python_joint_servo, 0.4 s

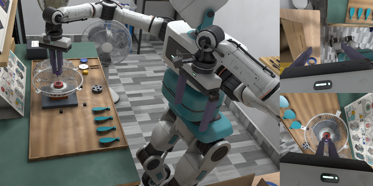R joints 101 42 -94 69 -83 97 157, 562 -318 162, -1 0 -100, 76 -65 -1, 16. L joints 137 67 -93 123 129 -112 64, 281 279 307, 0 0 -100, 0 -100 0, 128. Torso joints 335. Base. Camera 788 803 865, -42 -70 -58, -89 45 10
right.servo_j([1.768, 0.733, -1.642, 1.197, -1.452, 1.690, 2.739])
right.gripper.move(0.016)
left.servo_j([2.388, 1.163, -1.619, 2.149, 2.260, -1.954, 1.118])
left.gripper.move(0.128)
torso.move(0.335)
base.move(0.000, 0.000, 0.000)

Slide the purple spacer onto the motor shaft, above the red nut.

right.servo_j([1.726, 0.750, -1.653, 1.233, -1.477, 1.635, 2.755])
right.gripper.move(0.000)
